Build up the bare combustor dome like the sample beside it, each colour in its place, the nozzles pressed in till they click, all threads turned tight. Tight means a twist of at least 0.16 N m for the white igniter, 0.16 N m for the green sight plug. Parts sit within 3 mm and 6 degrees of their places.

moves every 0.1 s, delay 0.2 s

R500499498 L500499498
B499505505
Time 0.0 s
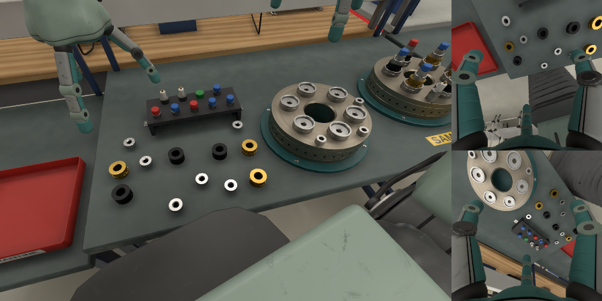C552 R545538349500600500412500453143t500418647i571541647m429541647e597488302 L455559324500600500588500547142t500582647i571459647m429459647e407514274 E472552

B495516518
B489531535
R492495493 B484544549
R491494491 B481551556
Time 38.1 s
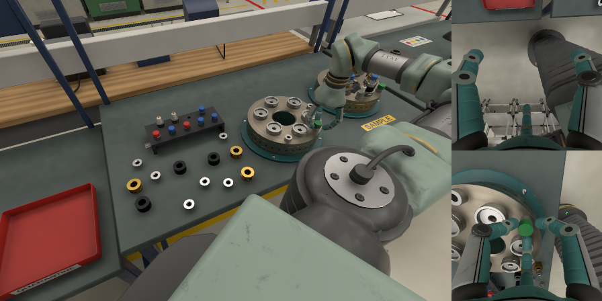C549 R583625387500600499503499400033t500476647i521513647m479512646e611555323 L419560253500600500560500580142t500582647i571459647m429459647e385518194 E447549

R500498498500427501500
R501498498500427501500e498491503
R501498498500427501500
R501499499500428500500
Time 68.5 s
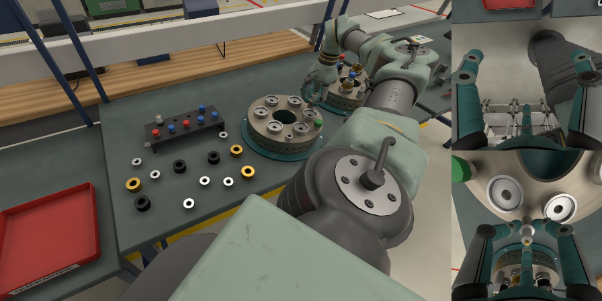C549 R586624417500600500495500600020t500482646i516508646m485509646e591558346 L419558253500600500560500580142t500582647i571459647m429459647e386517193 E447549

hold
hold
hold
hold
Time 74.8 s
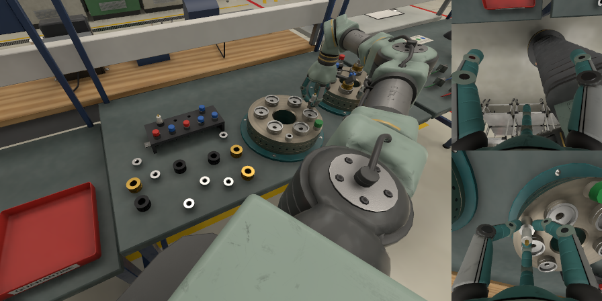C549 R586624417500600500403500476020t500482646i516510646m485509646e590557347 L419558253500600500560500580142t500582647i571459647m429459647e386517194 E447549

R501498497500577500500e497502501
R501498497500568500500
R501498497500558500500
R500498497500549500500
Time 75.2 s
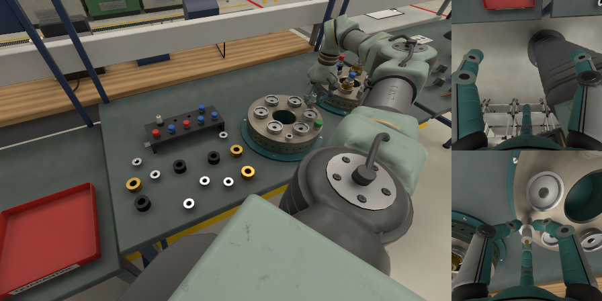C549 R586624417500600500419500559020t500482646i516510646m486509646e590557347 L419558253500600500560500580142t500582647i571459647m429459647e386517193 E447549

R500497497500545500500i475487484m521483484
R499497497500537500500i473489484m519481485
R500497498500528500500i472491484m518478485
R500497498500517500500i471494484m516476485
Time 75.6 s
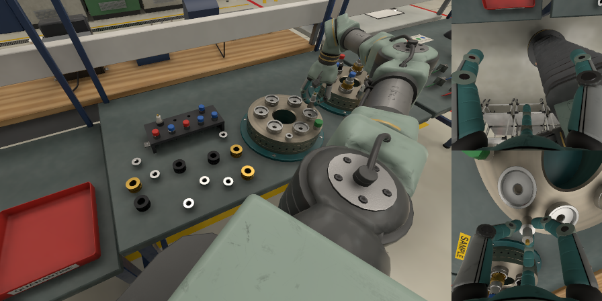C549 R586624417500600500463500593020t500482646i519505645m489513645e590557347 L419558253500600500560500580142t500582647i571459647m429459647e386517193 E447549

hold
Ri470496484m514474485
hold
R500498498500500500500i470498484m514473484
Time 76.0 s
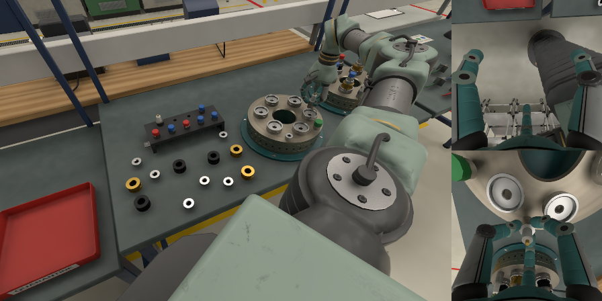C549 R586624417500600500482500598020t500482645i519504645m490514645e590557347 L419558253500600500560500580142t500582647i571459647m429459647e386517193 E447549

hold
Ri469499484m513472484
hold
Rt501520489i469500484m513471484
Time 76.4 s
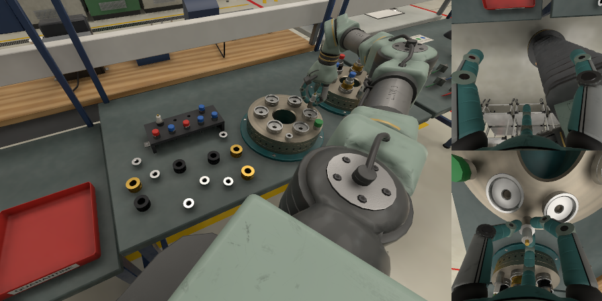C549 R586624417500600499481501598020t500482645i518504645m490514645e590557347 L419558253500600500560500580142t500582647i571459647m429459647e386517193 E447549

Rt501514493i478495489m513480488
R501497498t500504498i493500498m504494498
R501496498t500499500i501500500m500501500
Rt500498500i502501500m498501500
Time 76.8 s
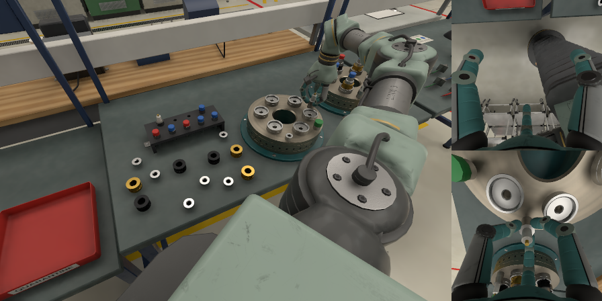C549 R586624417500600499481501598020t500482646i518505645m489513645e590557347 L419558253500600500560500580142t500582647i571459647m429459647e386517194 E447549

R500495498t500497500i502502500m497501500
R500490498t500496500i503503500m495501500
R500483498t500491500i507508500m488502500
R500474498t500491501i506508501m488501501
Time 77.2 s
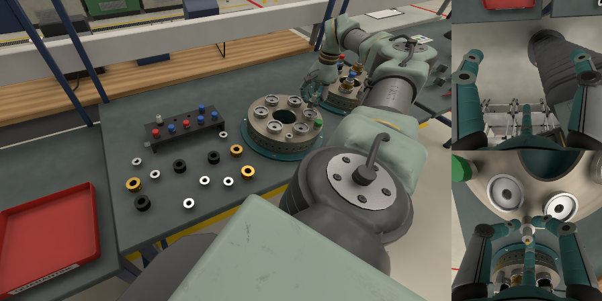C549 R586623417500600499482501598027t500479646i521506646m487515646e590556347 L419558253500600500560500580142t500582647i571459647m429459647e386517194 E447549

R498466498500498500500i504506501
R493455498500492500500m495500501
R484448496500483500500i500502500
R470446494500471500500m499499500
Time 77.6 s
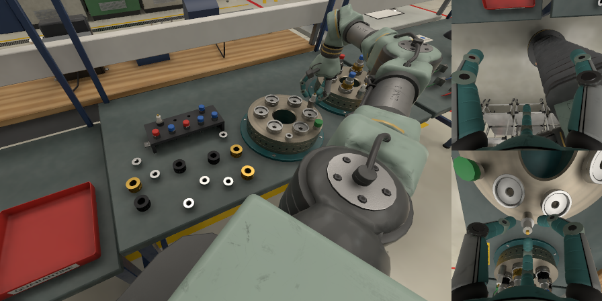C549 R586615417500600499481500598045t500470647i527514647m475516646e590555347 L419558253500600500560500580142t500582647i571459647m429459647e386517194 E447549

R457450493501462500500
R446460492501456500500
R439469491500454500500
R434479490500454500500
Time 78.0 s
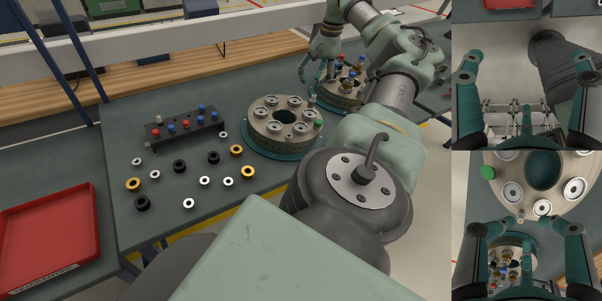C549 R576599416500600500450500587046t500469647i527515647m474515647e588553348 L419558253500600500560500580142t500582647i571459647m429459647e386517194 E447549

R431485489500453500500
R431491489500453500500
R430495489500453500500
R430499489500453500500
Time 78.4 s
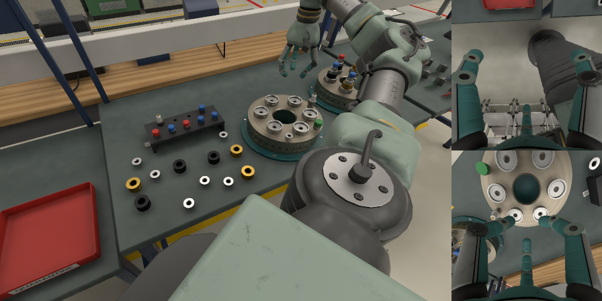C549 R554592413500600500413500550046t500469647i527516647m474515647e582553352 L419558253500600500560500580142t500582647i571459647m429459647e386517194 E447549

R430502489500454500500
R430504489500454500500e463498518 Le500500501
R431506489500454500500
R431508489500453501500
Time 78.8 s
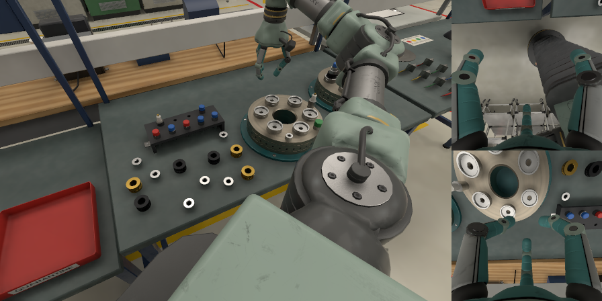C549 R531592410500600500400500499046t500469647i527516647m474515647e572553358 L419558253500600500560500580142t500582647i571459647m429459647e386517194 E447549

R431510489500453501500
R431512489500453500500
R431513490500454500500
R432514490500454500500
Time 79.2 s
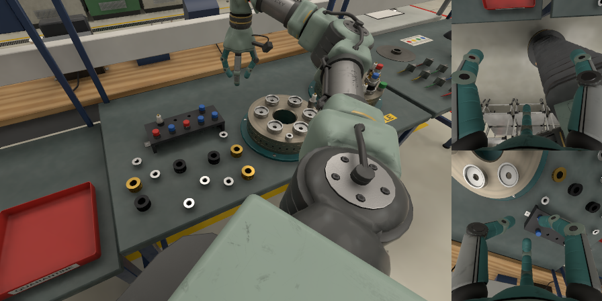C549 R509595407500600500415500448046t500469647i527516647m474515647e559553363 L420558253500600500560500580142t500582647i571459647m429459647e386517194 E447549

R433516490500454501500
R433517489500453501500
R433519489500453501500
R434521489500453500500
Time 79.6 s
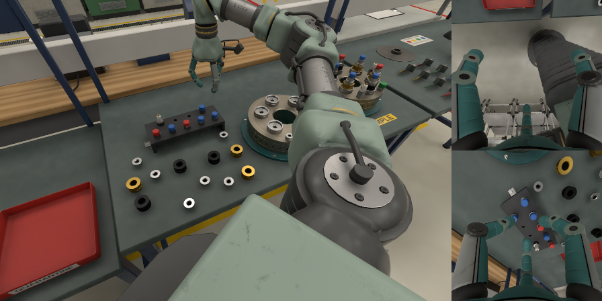C549 R486601404500600500452500412046t500469647i527516647m474515647e542553366 L420558253500600500560500580142t500582647i571459647m429459647e386517194 E447549

R435523490500453500500
R436526490501454500500
R438528490501455501500
R446530491501462501500
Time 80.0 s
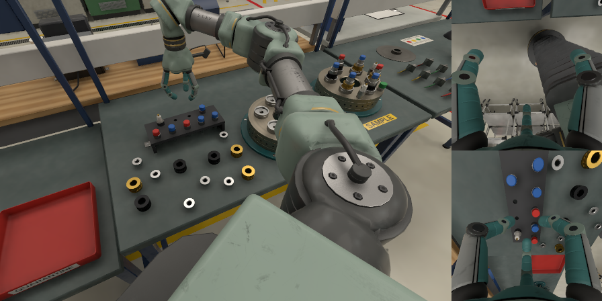C549 R465608401501600499504499400046t500469647i527516647m474515647e522555365 L420558253500600500560500580142t500582647i571459647m429459647e386517194 E447549

R457530492500470501500
R473527495500482501500
R486522496
R495513498
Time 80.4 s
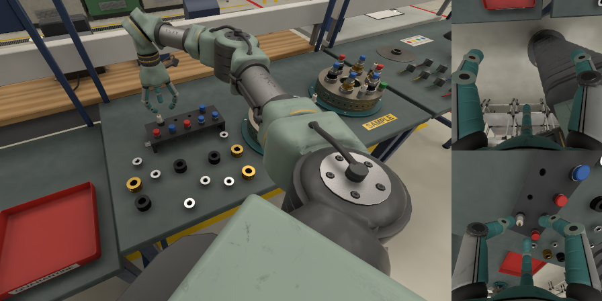C549 R448619399501600499544499410046t500469647i527516647m474515647e507559361 L420558253500600500560500580142t500582647i571459647m429459647e387517194 E447549

R499505498
R501500499501500500500
hold
hold
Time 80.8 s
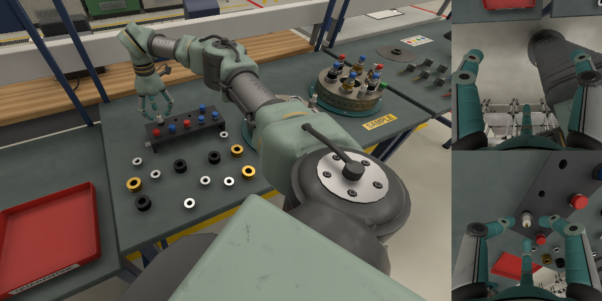C549 R445624399500600499549499413046t500469647i527516647m474515647e505562361 L420558253500600500560500580142t500582647i571459647m429459647e387517194 E447549

R501498498
hold
R501500498t500505500i496497500m504497500
R501508498
R501516498t500506500i496497500m504498500
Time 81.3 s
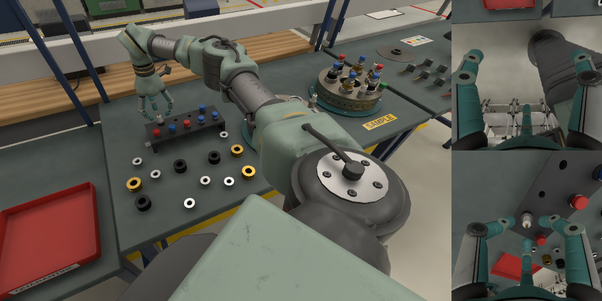C549 R445623399500600500549500413046t500470647i527515647m474515647e505562361 L420558253500600500560500580142t500582647i571459647m429459647e387517194 E447549

R501521498t500505500i496498500m504498500
R501521498t500505500i496498500m504498500
R501518498t500505500i496498500m504498500
R501512498t500505500i496498500m504498500
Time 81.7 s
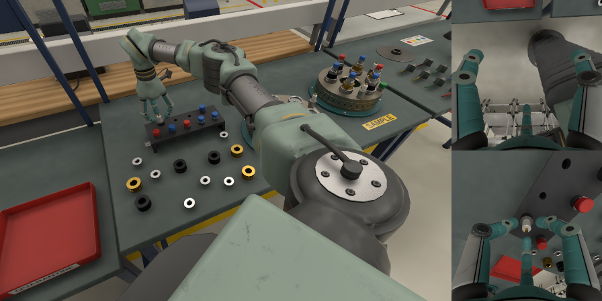C549 R445629399500600500549500413033t500477647i522512647m479512647e504565360 L420558253500600500560500580142t500582647i571459647m429459647e387517194 E447549

R501507498t500505500i496498500m504498500
R501503498t500500499i496498500m504497500
Rt500502499i498499499m501499499
Rt500510496i488493494m511493494
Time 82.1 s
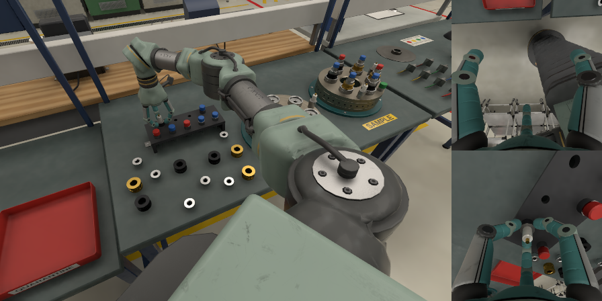C549 R445633399500600500548500413024t500482647i518510647m482510647e504567360 L420558253500600500560500580142t500582647i571459647m429459647e387517194 E447549

Rt500518491i479488487m521489487
Rt500522488i474485483m526486483
hold
hold
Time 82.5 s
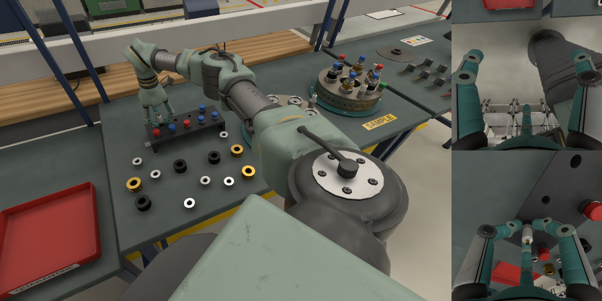C549 R445634399500600500548500413020t500483646i516509646m484509646e504567360 L420558253500600500560500580142t500582647i571459647m429459647e387517194 E447549

R501493497t500520490
R501485497
R505471497500496500500
R511456496500489501500
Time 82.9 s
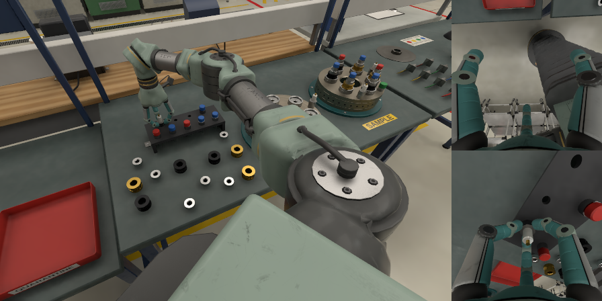C549 R445633399500600500549500413020t500484646i516509646m484509646e505567360 L420558253500600500560500580142t500582647i571459647m429459647e387517194 E447549

R524447493500479501500
R537445490500469500500
R550452487500462500500
R559461485500459500500
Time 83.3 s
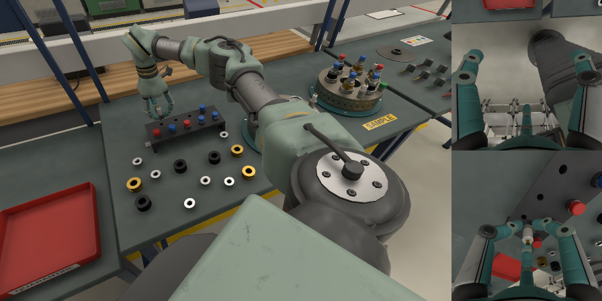C549 R449620398499600500561500420020t500484646i516509646m484509646e514558364 L420558253500600500560500580142t500582647i571459647m429459647e387517194 E447549

R565470484500458500500
R569477483500457499500
R570483483499457499500
R571487482499457499500
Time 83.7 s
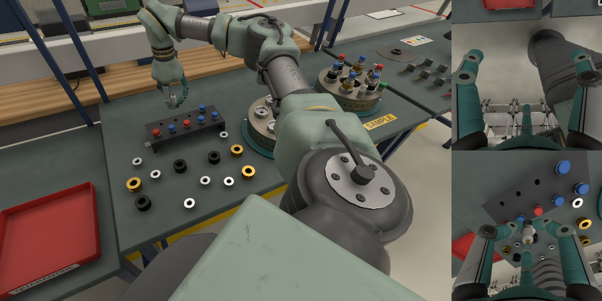C549 R468608394499600501590501456020t500484646i516509646m484509646e537551366 L420558253500600500560500580142t500582647i571459647m429459647e387517194 E447549

R571491482499457500500
R571493482500457500500
R571496482500457500500
R571499482500457500500
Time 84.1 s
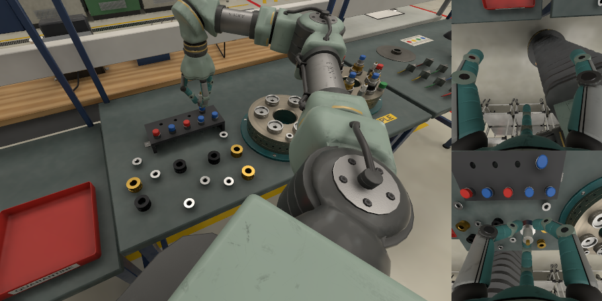C549 R491604389499600500600501503020t500484646i516509646m484509646e560550362 L420558253500600500560500580142t500582647i571459647m429459647e386517194 E447549

R571502483499457499500
R571504483499457499500
R571506483500457499500
R570508482500457500500
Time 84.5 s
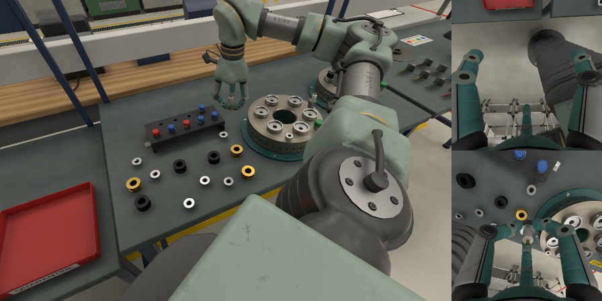C549 R514604384499600500587501549020t500484646i516509646m484509646e581554353 L420558253500600500560500580142t500582647i571459647m429459647e386517194 E447549

R570511483500457500500
R569515483500457500500
R564519484500461499500t500519489i474487483e539508458
R557522486500467499500e533508461
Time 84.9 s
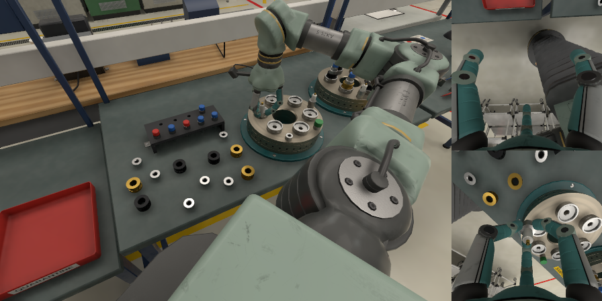C549 R537608379499600500554501584020t500484646i516509646m484509646e599558339 L419558253500600500560500580142t500582647i571459647m429459647e386517194 E447549

R542523489500478499500
R527522493500488500500
R513517496500495500500
hold
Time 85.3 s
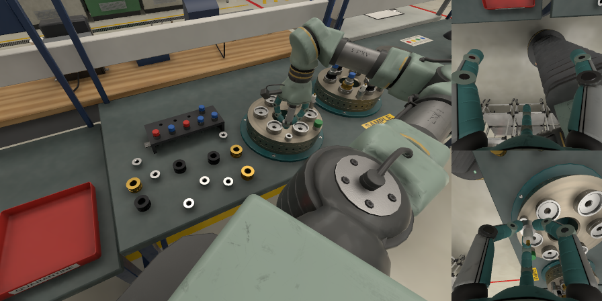C549 R555616375500600500522500598020t500484646i516510646m484509646e608561328 L419558253500600500560500580142t500582647i571459647m429459647e385517194 E447549

hold
R500499498
hold
hold
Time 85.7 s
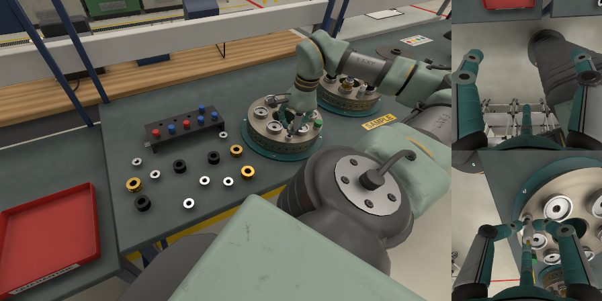C549 R557620374500600499520501598020t500484646i516510646m484509646e609561327 L419558253500600500560500580142t500582647i571459647m429459647e386517194 E447549

hold
R500499498
R500501498
R500503498
R500504498t500519490i474486483m526487484
R500504498
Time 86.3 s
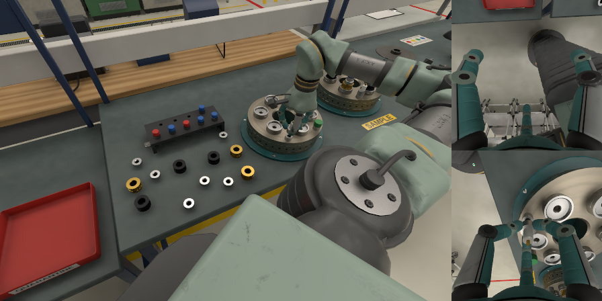C549 R557620374500600499520501598020t500484646i516510646m484509646e609561327 L419558253500600500560500580142t500582647i571459647m429459647e386517194 E447549

R500504499
R500505499
R500505499500506500500
R500503499500527500500e498507502
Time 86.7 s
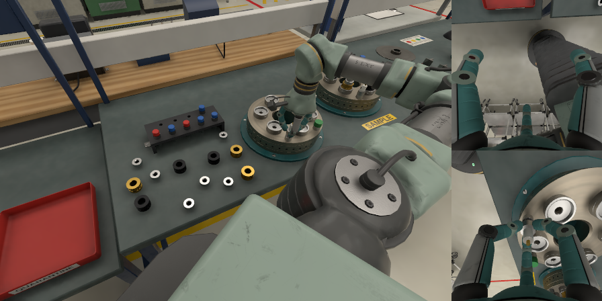C549 R557622374500600499520501598020t500484646i516510646m484510646e609562327 L419558253500600500560500580142t500582647i571459647m429459647e386517194 E447549

R500501499500550500500
R500501499500567500500e498518500
R500501499500575500500
R500501500500578500500e496520501
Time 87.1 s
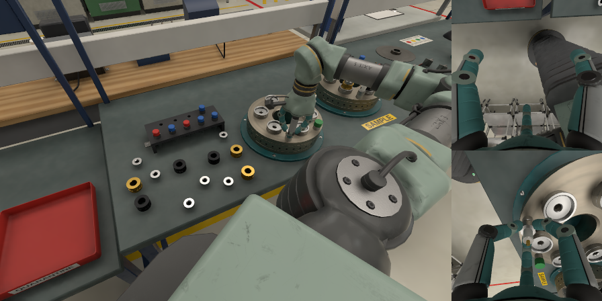C549 R557622375500600500550500587020t500485646i516509646m484510646e609564327 L419558253500600500560500580142t500582647i571459647m429459647e386517195 E447549

R500501500500579500500
R501501500500579500500e495521501
R501501500500579500500
R501501500500579500500e494522501
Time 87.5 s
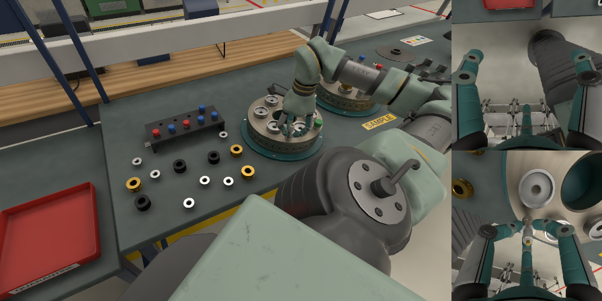C549 R556623375499600500598501518020t500485646i516509646m484510646e608570327 L419558253500600500560500580142t500582647i571459647m429459647e386517195 E447549

R502501500499579500500
R502501500499579500500e492525501
R502501499500579500500
R502501499500578500500
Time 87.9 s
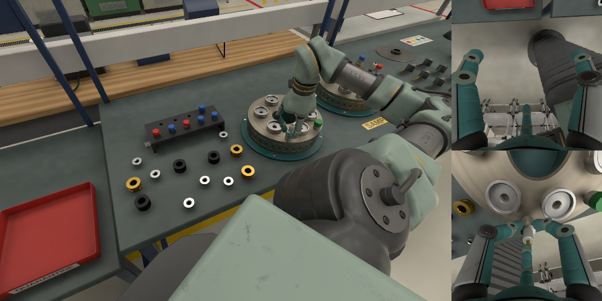C549 R556623375499600500577500436020t500484646i516509646m484510646e606576327 L419558253500600500560500580142t500582647i571459647m429459647e386517195 E447549

R502501499500576500500e497509500
R502501498500575500500
R502501498499575500500e500501500
R502501498499575500500
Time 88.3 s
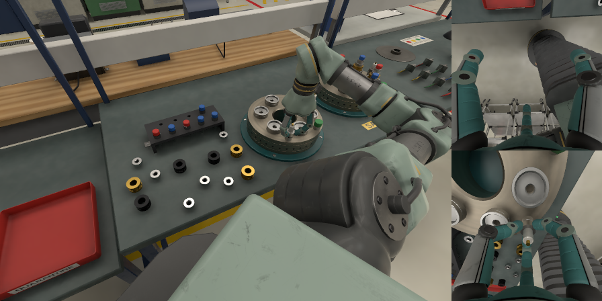C549 R557623376499600500501500400020t500485646i517509646m484510646e605581327 L419558253500600500560500580142t500582647i571459647m429459647e386517194 E447549

R502501497499576500500e500500500
R502501497500576500500
R502501497500575500500e500501499
R501501497500574500500e500501499
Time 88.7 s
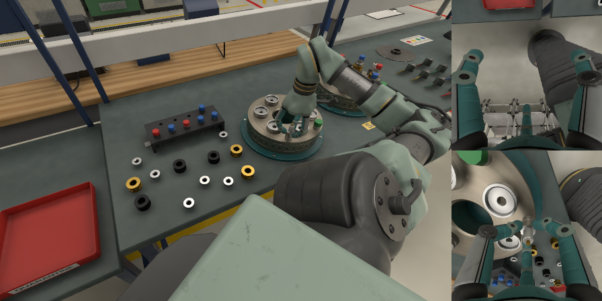C549 R557623375500600500426500432020t500484646i517509646m484510646e605581326 L419558253500600500560500580142t500582647i571459647m429459647e386517194 E447549

R501501497500573500500e501500499
R501501497500573500500e500500500
R501501497500572500500
R500501497500567500500e500500500
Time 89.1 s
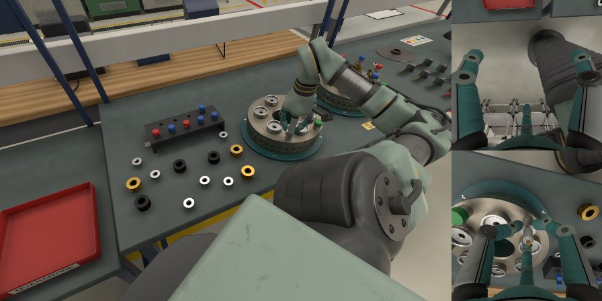C549 R557623375500600501400500508020t500485646i517509646m484510646e605582326 L419558253500600500560500580142t500582647i571459647m429459647e386517194 E447549

R500501497500554500500t500518490i473487482e501497500
R500501498500539500500e502492501
hold
hold
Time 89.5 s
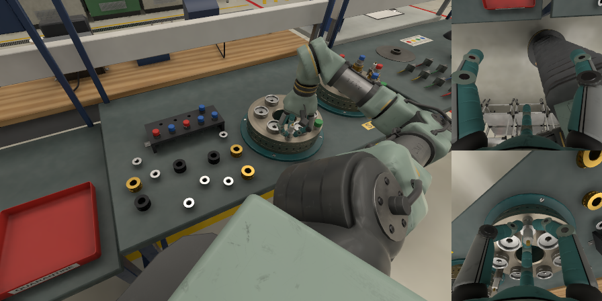C549 R557623375500600501429500571020t500484646i516509646m484510646e605581326 L419558253500600500560500580142t500582647i571459647m429459647e386517194 E447549

R501501498500504500500
hold
hold
R501500499t500515492i476489486m523489486
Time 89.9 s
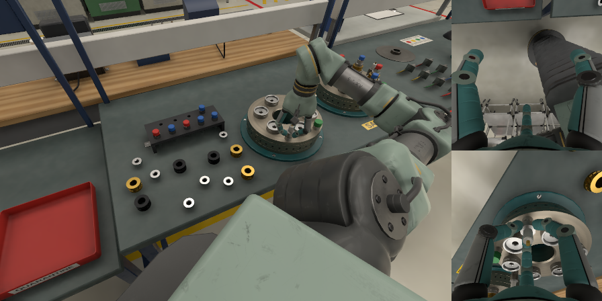C549 R557623375500600501439500579020t500484646i516509646m484510646e606580326 L419558253500600500560500580142t500582647i571459647m429459647e386517195 E447549

R501499499t500507497i489495495m510495495e501496501
Rt500499500i501500500m499500500
R501499499500496500500t500498500i501501500m498501500
R500499499500476500500t500497500i502501500m498501500
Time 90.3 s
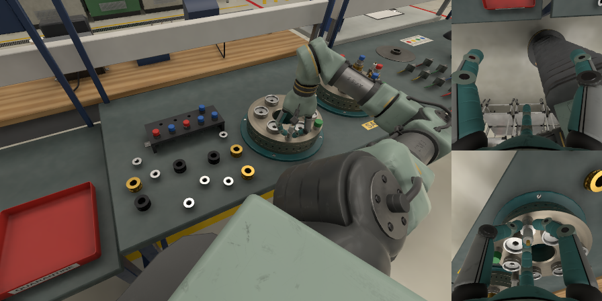C549 R557623375500600500440500580022t500484646i517510646m483510646e606579326 L419558253500600500560500580142t500582647i571459647m429459647e386517194 E447549

R499498499500453500500t500497500i502502500m497502500
R499498499500436500500t500497500i502501500
R499498499500428500500
R500498499500426500500t500497500e503478503
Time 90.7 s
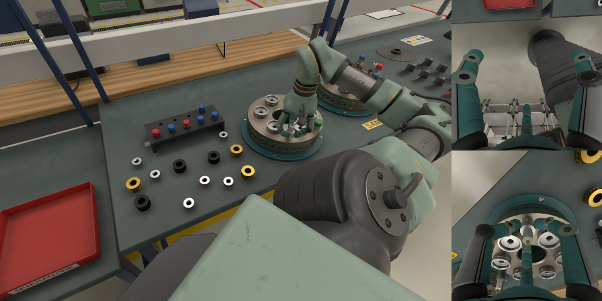C549 R557623375500600500413500550029t500480646i520512646m480512646e607575326 L419558253500600500560500580142t500582647i571459647m429459647e386517194 E447549

R500498499500425500500
R500498499500425500500t500498500e501483503
R500498499500425500500
R500499499500425500500t500499500e501484502
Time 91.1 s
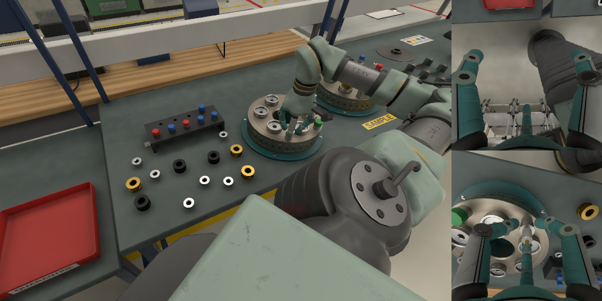C549 R557622375500600500405500468032t500477646i521512646m480512646e608567327 L419558253500600500560500580142t500582647i571459647m429459647e386517194 E447549

R501499498500425500500
R500499498500425500500e500487502
R500498498500424500500
R500498499500424500500
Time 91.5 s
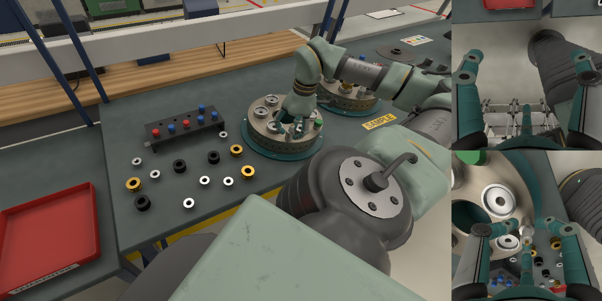C549 R557623375500600500461500408032t500476646i521512646m480512646e609562327 L419558253500600500560500580142t500582647i571459647m429459647e386517194 E447549

R500498499500424500500e499486503
R500498499500425501500
R500498498500425501500
R501498498500425500500e499488502
